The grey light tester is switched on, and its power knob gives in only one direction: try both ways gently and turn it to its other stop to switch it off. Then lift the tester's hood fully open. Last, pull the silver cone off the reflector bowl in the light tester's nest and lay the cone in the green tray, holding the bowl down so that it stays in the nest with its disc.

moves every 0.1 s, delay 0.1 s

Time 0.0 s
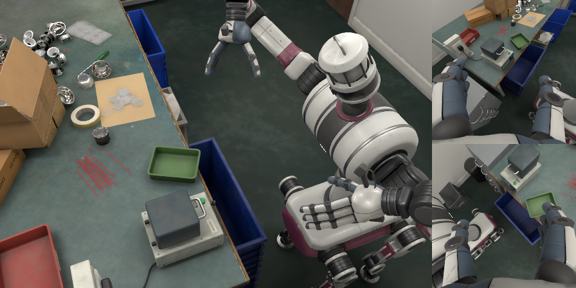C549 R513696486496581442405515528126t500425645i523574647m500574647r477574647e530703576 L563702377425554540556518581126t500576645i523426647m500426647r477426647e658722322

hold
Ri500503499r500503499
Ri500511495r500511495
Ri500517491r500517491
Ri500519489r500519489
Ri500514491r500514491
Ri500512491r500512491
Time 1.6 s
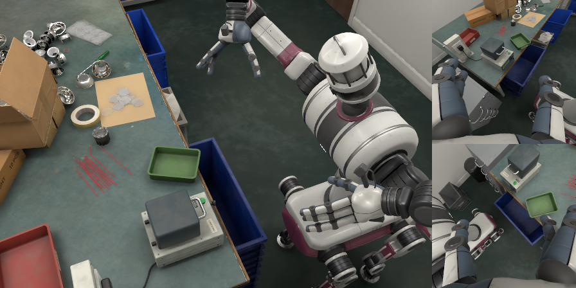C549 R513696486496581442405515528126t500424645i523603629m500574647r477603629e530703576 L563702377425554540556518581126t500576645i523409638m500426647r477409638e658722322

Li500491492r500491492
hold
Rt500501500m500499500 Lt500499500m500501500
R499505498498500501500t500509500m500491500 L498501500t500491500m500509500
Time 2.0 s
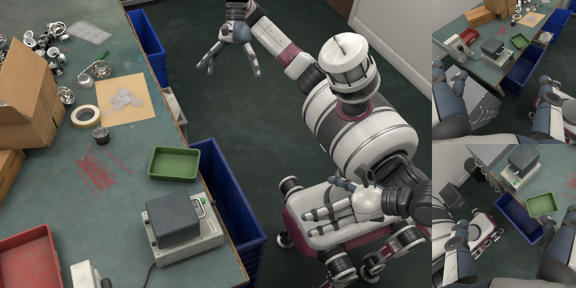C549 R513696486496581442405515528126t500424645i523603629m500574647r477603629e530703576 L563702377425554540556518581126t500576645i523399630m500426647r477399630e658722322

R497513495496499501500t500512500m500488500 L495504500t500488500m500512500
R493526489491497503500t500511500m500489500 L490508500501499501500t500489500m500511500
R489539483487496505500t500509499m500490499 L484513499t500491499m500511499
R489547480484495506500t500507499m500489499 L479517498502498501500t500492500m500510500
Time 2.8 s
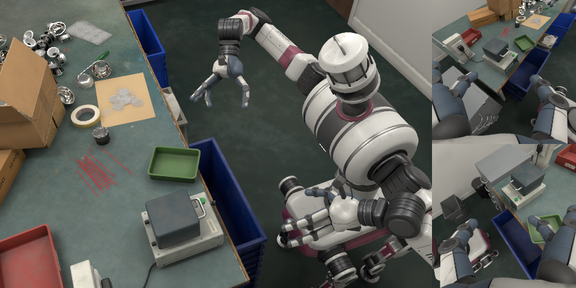C549 R507724472494558419401509514087t500443645i523603629m500548647r477603629e539722588 L549713376423550539553516583094t500557646i523398629m500445647r477398629e655723321

R492551475483496511500t500509500m500488500 L473523499502497502500t500498499i500500501m500500499r500500501
R493551475484498511500t500509500m500488500 L473522498502497502500t500491499i500501501m500505500r500501501
R494551475484500510500t500509500m500488500 L472522498502498502500t500503498i500499499m500484500r500499499
R496544478487501509500t500509500m500489500 L476519499502498502500
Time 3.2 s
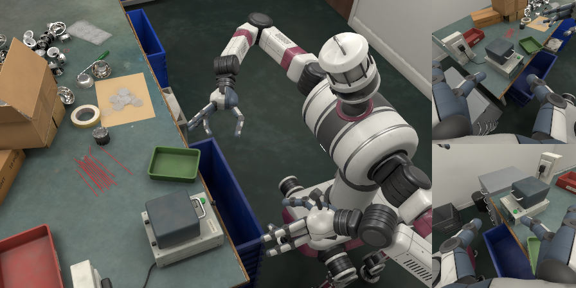C549 R504744461491536407400497508064t500451645i523603629m500534647r477603629e539728588 L537722375420547538549515586077t500551646i523398629m500457647r477398629e650723320

R497534484490503507500t500509500m500495500 L483514499
R500525487492503505500t500510500m500496500 L487510499501499501500
R500523489494503505500t500511500 L488510499501499501500
R500525488494504505500t500512500 L486512498501498501500m500499500
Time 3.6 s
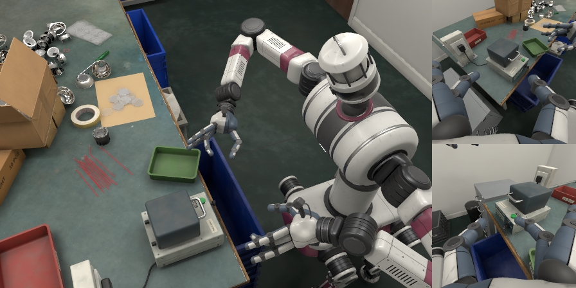C549 R503758454486521403401489512047t500461645i523603629m500526647r477603629e535733585 L530728375419545538548514587089t500554645i523398629m500448647r477398629e646723319

R503530483491507506500t500505500m500499500e488533487 L481516498502498501500
R507533479488510508500t500510497i500498502m500484495r500498502e485540482 L476519499502498502500
R509533479488513508500t500505499i500499500m500499500r500499500e483540477 L472522499502498502500
R511527480490515507500t500511497i500499501m500488496r500499501e484538473 L472522498502497502500
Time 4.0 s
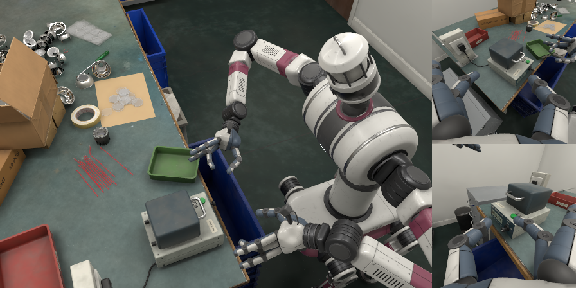C549 R504770447473506404405481525030t500471645i523602630m500519645r477602630e528747578 L521735374417542536545513588090t500555645i523398629m500447647r477398629e639723318

R512523483492517506500t500502501i500501499m500507502r500501499e486539470 L473522498502497502500
R511520486494518505500i500503497r500503497e489541468 L474521498502498502500
R509518487496519504500i500502498r500502498e492543467 L476521498502498502500
R507515488497519503500i500502498m500504501r500502498 L479517498502498502500
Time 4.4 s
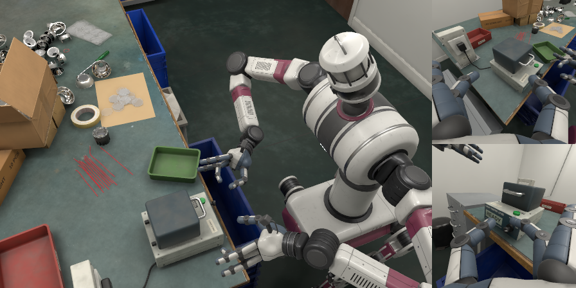C549 R509779440451493413416477549029t500475645i523601631m500522646r477601631e524765564 L510744373415539535542511590090t500555645i523398629m500447647r477398629e629725317

R506513490497519502500i500503497r500503497 L486511499
R505512491497519501500 L491507499
R502512492497519500500
R501510494497518499500
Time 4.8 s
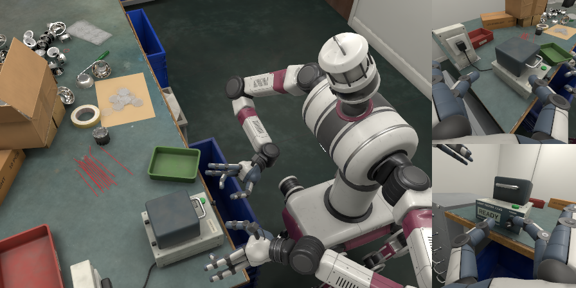C549 R511785436430488430433478571032t500474645i523600631m500524646r477600631e525781549 L504749373414537535541511591090t500555645i523398629m500447647r477398629e625726318

R500507496497514498500
R500504498498510499500
R500502499
R500501500 L500500500
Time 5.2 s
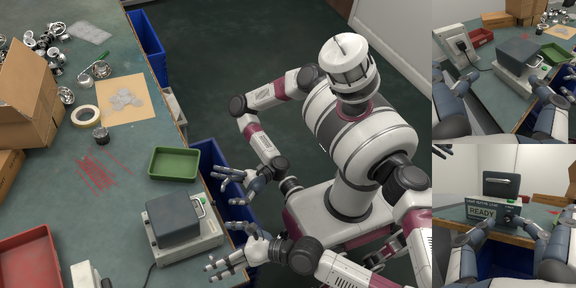C549 R511787435418487444447481583032t500474645i523600631m500524646r477600631e528789541 L504749373414537534541511591090t500555645i523398629m500447647r477398629e625726318

hold
hold
R499500499
R496502498500500499500
R493505497
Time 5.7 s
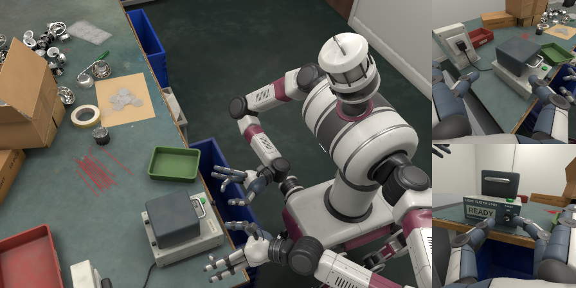C549 R510788435418487445447481583032t500474645i523600631m500524646r477600631e528788540 L504749373414537534541511591090t500555645i523398629m500447647r477398629e625726318

R487508494
R483510492e499500497
R482508492
R484505494
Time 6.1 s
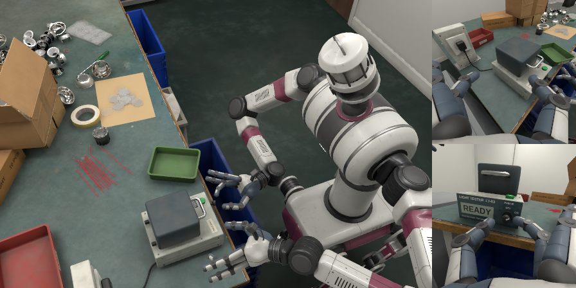C549 R504791432418487445447481583032t500474645i523600631m500524646r477600631e527788539 L504749373414537534541511591090t500555645i523398629m500447647r477398629e625726318

R488501495
R492500497
hold
R499500500
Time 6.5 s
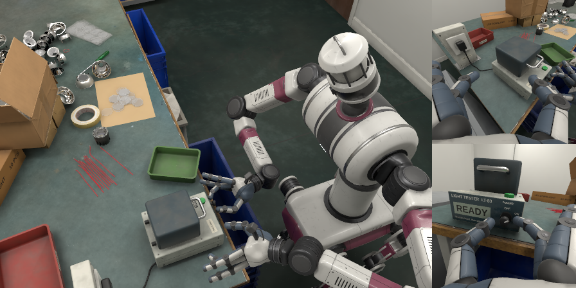C549 R500791430418487445447482583032t500474645i523600631m500524646r477600631e526787538 L504749373414537534541511591090t500555645i523398629m500447647r477398629e625726318

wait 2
Rt500505500i500502498m500495500r500502498
hold
Rt500505500
Rt500505500m500495500
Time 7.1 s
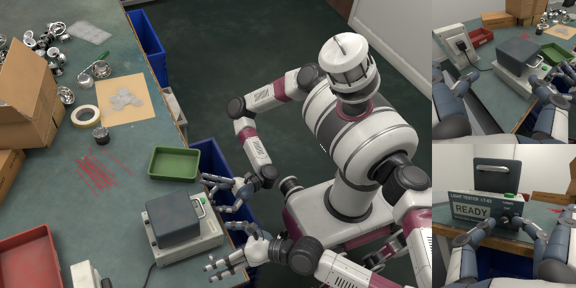C549 R500792430418488445447481583025t500477645i523600632m500520646r477600632e526787538 L504749373414537534541511591090t500555645i523398629m500447647r477398629e625726318

Rt500505500m500495500
Rt500505500m500495500
Rt500505500m500495500
Rt500505500m500500499
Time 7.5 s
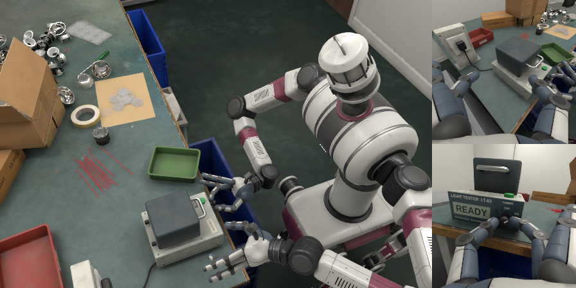C549 R500792430418488445447481583016t500482645i523600632m500516647r477600632e526787538 L504749373414537534541511591090t500555645i523398629m500447647r477398629e625726318

Rt500501499m500498499
Rt500511495i500501499m500482492r500501499
Rt500520490i500498501m500467483r500498501
Rt500527485i500495504m500459474r500495504
R500500500498500499500i500494504r500494504
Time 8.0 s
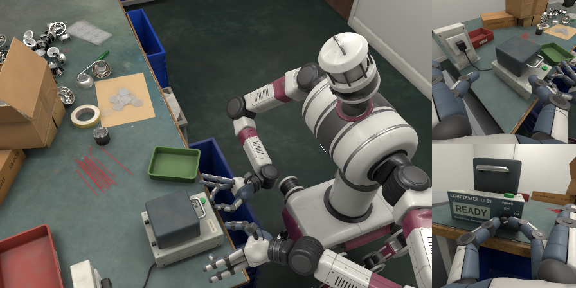C549 R500792430418488445447481583011t500485644i523595635m500514646r477595635e526787538 L504749373414537534541511591090t500555645i523398629m500447647r477398629e625726318

R501500500496500498500i500496503r500496503
R501500500494500498500i500497502r500497502
R501500500495500498500
R501500500499500499500
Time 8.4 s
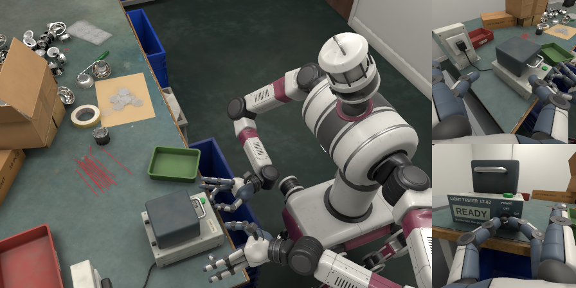C549 R500792430417486445447489584010t500486644i523588641m500514646r477588641e526788538 L504749373414537534541511591090t500555645i523398629m500447647r477398629e625726318

R501500501505500502500
R501500501510500504500
R501499501513500506500
R501499501516500506500
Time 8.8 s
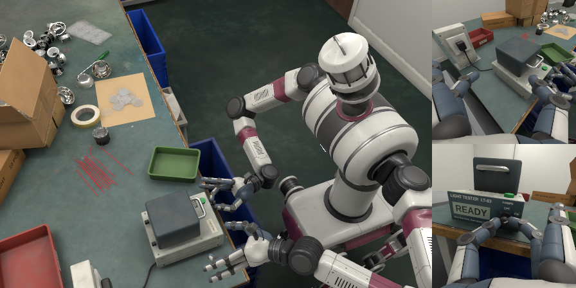C549 R500792430418489444447476582010t500486644i523587642m500514646r477587642e525786538 L504749373414537534541511591090t500555645i523398629m500447647r477398629e625726318

R501499501517500507500e495493503
R501499500518500507500
R501499500519500507500
R501499501519499508500
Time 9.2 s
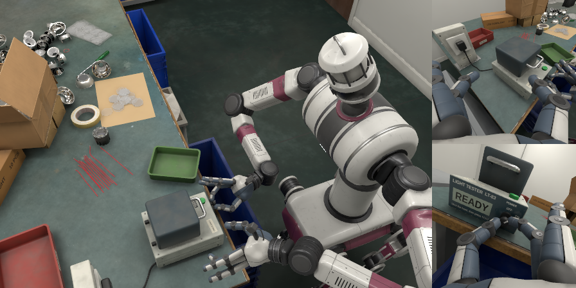C549 R500791430419494442451455574010t500486644i523587642m500514646r477587642e523784539 L504749373414537534541511591090t500555645i523398629m500447647r477398629e625726318

R501499501519499508500
R501499500519500508500
R501499500520500508500e494493497
R501499500520500507500
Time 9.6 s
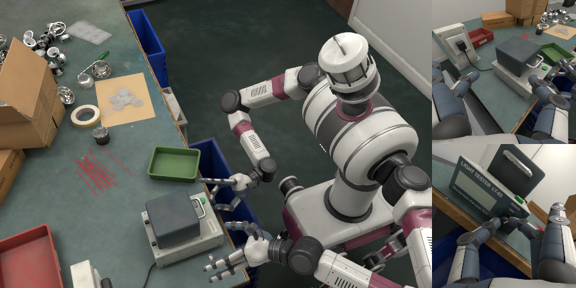C549 R500791430419502441458428555010t500486644i523587642m500514646r477587642e519779538 L504749373414537534541511591090t500555645i523398629m500447647r477398629e625726318

R501499500519500507500
R501499500518500508500
R501499500518500508500
R501499500518500507500
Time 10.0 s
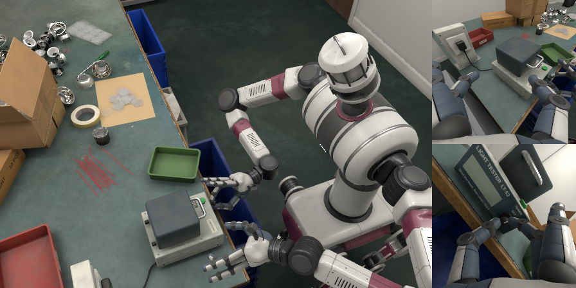C549 R500791430419509443467412534010t500486644i523587642m500514646r477587642e515775536 L504749373414537534541511591090t500555645i523398629m500447647r477398629e625726318

R501499500517500506500
R501499500514500505500e495496494
R501499500512500504500
R501500500510500504500
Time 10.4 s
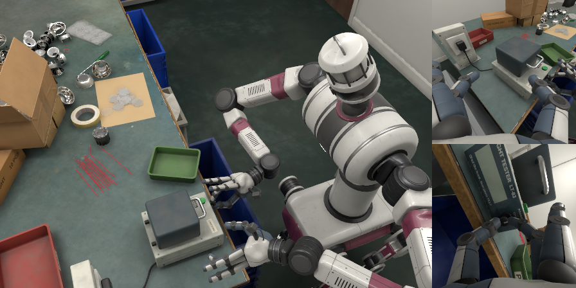C549 R500791430418514445474404514010t500486644i523587642m500514646r477587642e513772533 L504749373414537534541511591090t500555645i523398629m500447647r477398629e625726317

R501500500507500503500
R501500500505500502500
hold
hold
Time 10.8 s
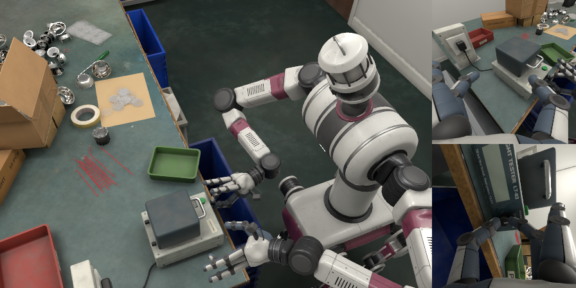C549 R500791430417516446477403506010t500486644i523587642m500514646r477587642e512771532 L504749373414537534541511591090t500555645i523398629m500447647r477398629e625726317

hold
Rt500514494i500501499m500478490r500501499
Rt500501500i500501500m500499500r500501500
Rt500498500m500501500
Rt500497500m500502500
Rt500496499m500502499
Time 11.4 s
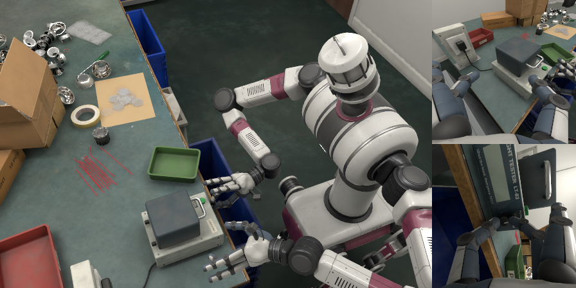C549 R500791430417516446477403506015t500483644i523586642m500516647r477586642e512771532 L504749373414537534541511591090t500555645i523398629m500447647r477398629e625726317

Rt500496500m500503500
Rt500497500i500499501m500503500r500499501
Ri500503498r500503498
R502500501t500498500i500509494m500502500r500509494
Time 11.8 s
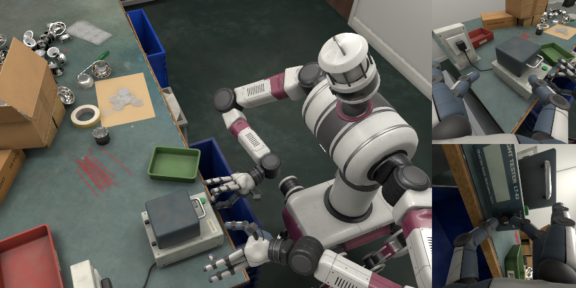C549 R500791430417516446477403506021t500480644i523588641m500519646r477588641e512771532 L504749373414537534541511591090t500555645i523398629m500447647r477398629e625726317

R507500503t500498501i500507495r500507495
R511494503501499498500t500498501i500512491r500512491
R513483502502497495500
R507471498503495491500t500499500i500507494r500507494e492482503
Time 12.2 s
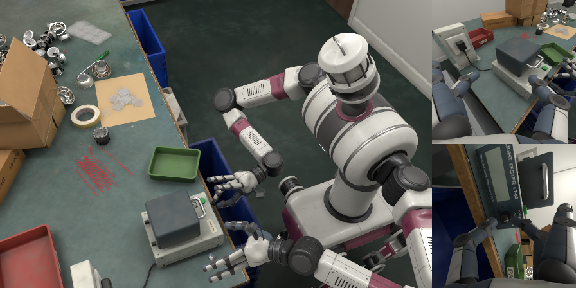C549 R503789431418518445475403505024t500478645i523596635m500520646r477596635e512772532 L504749373414537534541511591090t500555645i523398629m500447647r477398629e625726317

R496462493505494488500t500499500e486469503
R488455489506493486500i500504496r500504496e482458502
R487453486507492485500e482453500
R487453486507491484500i500504496r500504496e486452501
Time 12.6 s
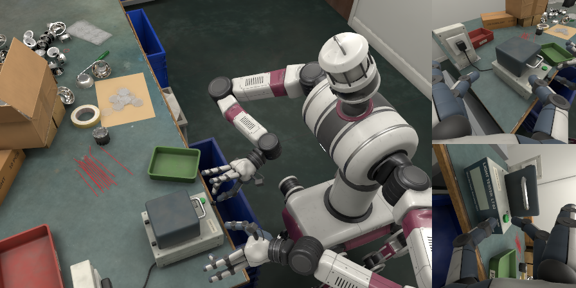C549 R501771427430538440457410493025t500478645i523599633m500520646r477599633e505755532 L504749373414537534541511591090t500555645i523398629m500447647r477398629e625726318

R486453487506491484500i500503498r500503498e489453501
R487454487506492485500e491456499
R487455487506492485500i500504496r500504496e494460495
R489461489505493487500e496467494
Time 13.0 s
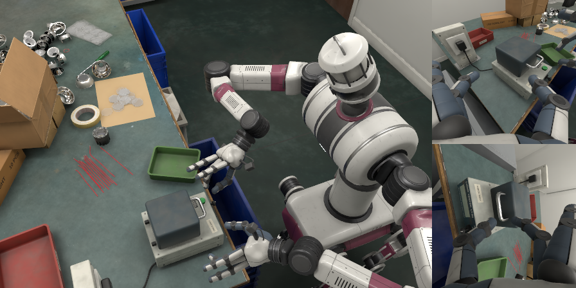C549 R495752421448557437440423479025t500477645i523601631m500520646r477601631e501736531 L504749373414537534541511591090t500555645i523398629m500447647r477398629e625726318

R493472493503495490500i500502498r500502498e498478495
R496485496502497494500e499489496
R498493498
hold
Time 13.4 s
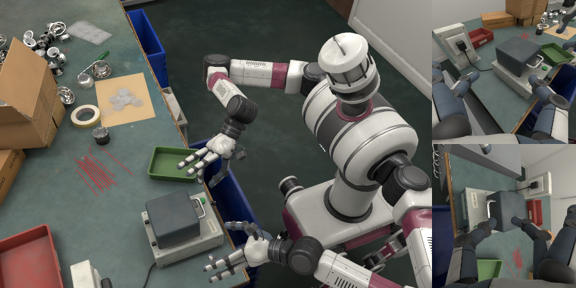C549 R493743419457564437434430474025t500477645i523603629m500520646r477603629e500730530 L504749373414537534541511591090t500555645i523398629m500447647r477398629e625726318

hold
hold
hold
R500502500 L500501500
R498510499501500499500e498486505 L499509500501500499500e498502499
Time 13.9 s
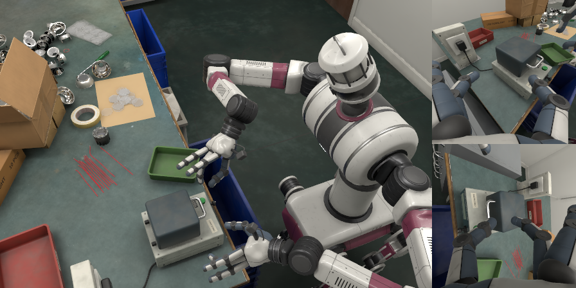C549 R493743419457564437434430474025t500477645i523603629m500520646r477603629e500730530 L504749373414537534541511591090t500555645i523398629m500447647r477398629e625726318

R497521499e495476508 L498521499e495505497
R497528499501500498500e493477508 L497529499501500498500e494509495
R498530499e493482505 L498530499e494511495
R500522500e494487502 L500522500e496513495
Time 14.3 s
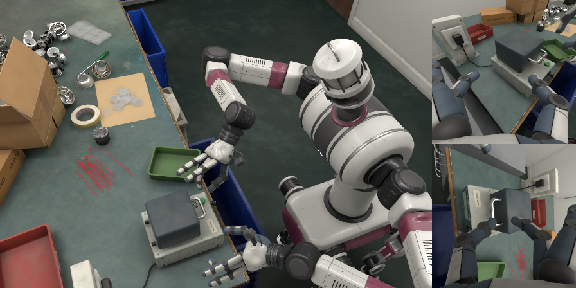C549 R492753418458566437433431473025t500477645i523603629m500520646r477603629e498721532 L503759372415539535541508591090t500555645i523398629m500447647r477398629e623729316

R502516501e495491501 L502517501499500501500e498514495
R502513501500500501500e498487500 L501513501e499513496
R502508501499500502500e502481500 L502507501499500502500e500508497
R503499501e506478500 L502499501e502502498
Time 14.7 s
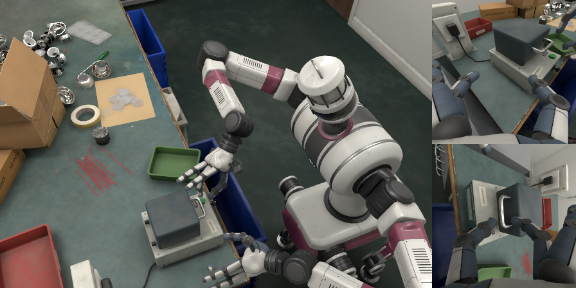C549 R493761419457565437433431473025t500477645i523603629m500520646r477603629e497716532 L503766373414539534541509591090t500555645i523398629m500447647r477398629e623734314

Re505485500 L501496500e501499500
Le501498500
hold
hold
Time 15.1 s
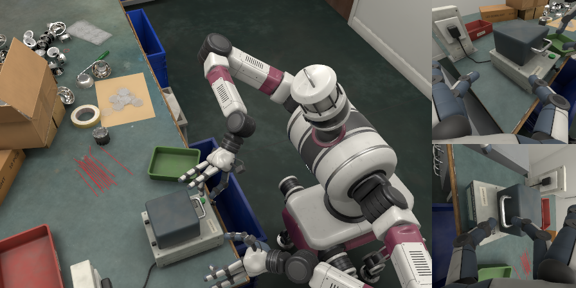C549 R494760419457564437434430474025t500477645i523603629m500520646r477603629e498712532 L504765373414537534541511591090t500555645i523398629m500447647r477398629e623734314

R499501499
R498503496e495509496
R495508492e491517492 L500501500
R491513488e491515488
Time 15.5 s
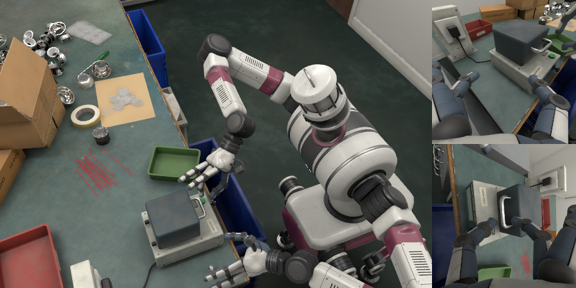C549 R493761418457564437434430474025t500477645i523603629m500520646r477603629e497715530 L504765373414538534541511591090t500555645i523398629m500447647r477398629e623734314

R491514487e493511487
R493512489
R495507493
hold
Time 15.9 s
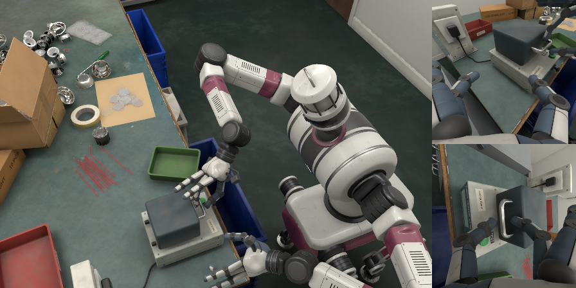C549 R489766413457564437434430474025t500477645i523603629m500520646r477603629e494719526 L504765373414538534541510591090t500555645i523398629m500447647r477398629e623734314

hold
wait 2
Rt500505500m500496500
hold
Rm500496500
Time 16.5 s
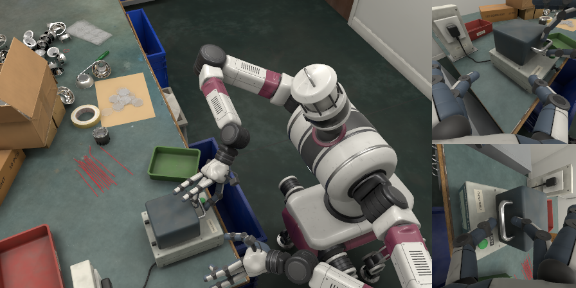C549 R489766413457564437434430474022t500479645i523603629m500519646r477603629e494719526 L504765373414538534541510591090t500555645i523398629m500447647r477398629e623734314

Rt500505500m500496500
Rt500505500m500496500
Rt500505500m500496500
Rt500502500m500496500
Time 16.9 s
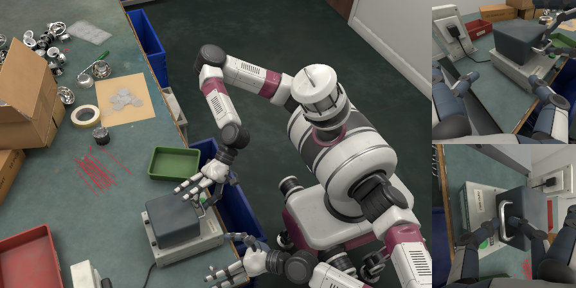C549 R489766413457564437434430474012t500484645i523603629m500514646r477603629e494719526 L504765373414538534541510591090t500555645i523398629m500447647r477398629e623734314

Rt500499500m500496500
Rm500496500
Rm500495500
Rm500495500
Rt500501500m500499500
Rt500505499i500499501m500495498r500499501
Rt500508497i500495504m500491495r500495504
Rt500509497i500494505m500488494r500494505
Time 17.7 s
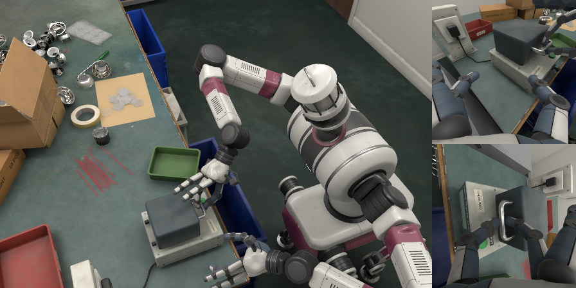C549 R489766413457564437434430474007t500484645i523602629m500509647r477602629e494719526 L504765373414538534541510591090t500555645i523398629m500447647r477398629e623734314

Ri500494505m500488494r500494505
R500499500t500509497i500494505m500487495r500494505
R499495499i500494505r500494505
R497488499i500493505r500493505
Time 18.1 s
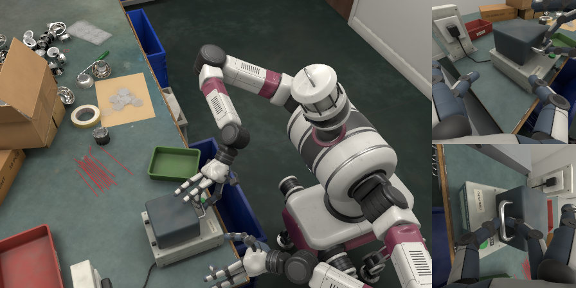C549 R489766413457564437434430474005t500485645i523595635m500508646r477595635e494718526 L504765373414538534541510591090t500555645i523398629m500447647r477398629e623734314

R494481498500500499500i500493504m500488494r500493504
R489474496501500498500i500493504r500493504
R484467494501500498500i500493504r500493504
R479465492501500498500i500493504r500493504e504488496
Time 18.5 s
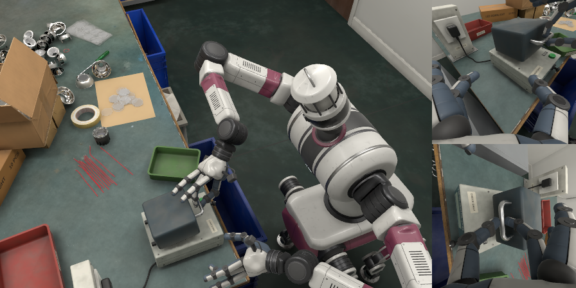C549 R487759412458565437433431473005t500485645i523588640m500508646r477588640e496715526 L504765373414538534541510591090t500555645i523398629m500447647r477398629e623734314

R475466491501501497500i500493504r500493504e502492493
R471469489501501497500
R469472488501500498500
R466477487501500498500
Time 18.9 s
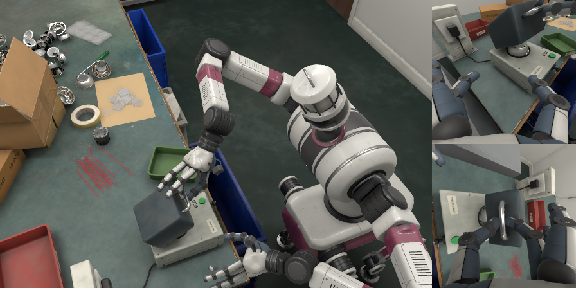C549 R475743407461569439429435472004t500485645i523580644m500508646r477580644e497710521 L504765373414537534541511591090t500555645i523398629m500447647r477398629e623734314

R464481486501500498500
R462485486501501498500
R461488485501501498500
R459493485501501498500
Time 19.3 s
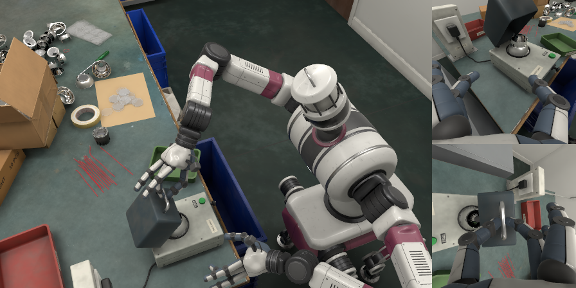C549 R461735401464571440427438471004t500487644i523579645m500508647r477579645e497710511 L504765373414538534541510591090t500555645i523398629m500447647r477398629e623734314

R459498485501500498500
R459502484502500499500
R458506484502501499500
R463509486501501499500
